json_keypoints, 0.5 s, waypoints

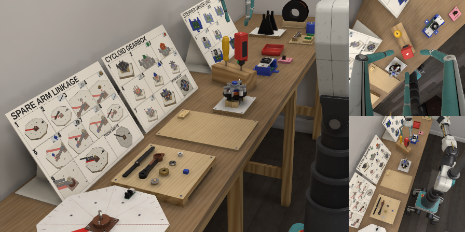R 466 -385 272, 0 0 -100, -98 -22 -1, 86, tips 0 -50 200, 43 25 200, -43 25 200. Camera -207 1316 770, 46 -77 -44, -87 -48 -6
{"arm": {"points": [465.2, -385.6, 392.3, 517.5, -373.8, 272.5, 413.9, -396.7, 272.0], "thumb": [0.0, -49.6, 199.8], "index": [42.9, 24.7, 199.6], "middle": [-42.5, 24.9, 199.5]}}

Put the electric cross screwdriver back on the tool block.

{"done": true}
